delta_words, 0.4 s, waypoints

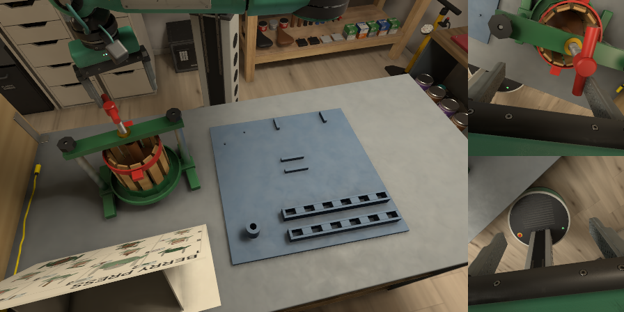R -378 354 667, 0 100 0, -95 0 30, 110. L -233 384 429, 1 100 0, -89 1 -45, 104. Base. Camera 684, -1 83 56, 100 2 0

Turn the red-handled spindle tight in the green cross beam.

R right 1 up 1 tipaway 0 L right 49 down 1 away 8 ccw 5 close 1 B500500500
